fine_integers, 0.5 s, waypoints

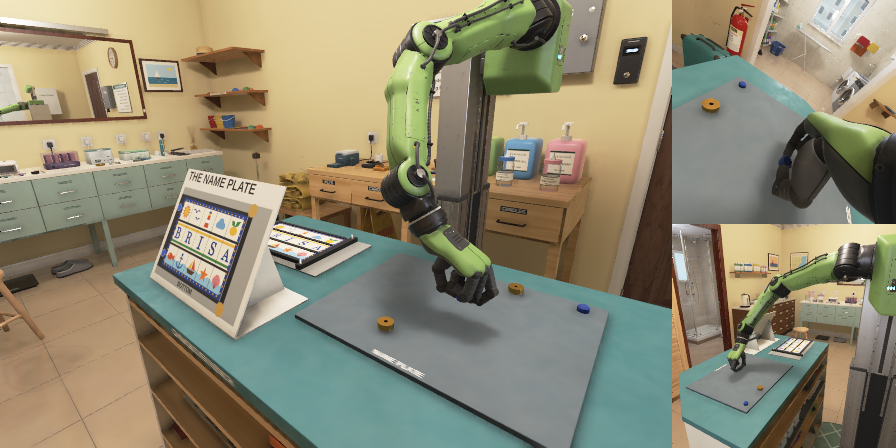R 167 -634 45, -2 5 -100, 100 -1 -2, 6, tips 18 32 106, 18 61 108, 6 45 63, -10 43 56. Base. Camera 366 -1158 367, -64 70 -32, 74 67 -3
16729,-63374,4501,-21946,-21734,-377,600,1783,3186,10628,1835,6069,10774,647,4502,6288,-984,4308,5577,0,0,0

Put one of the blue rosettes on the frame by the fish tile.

16642,-63386,4491,-21920,-21740,-406,0,1787,3561,10430,1910,5482,10592,652,4425,6355,-980,4229,5650,-5348,0,0
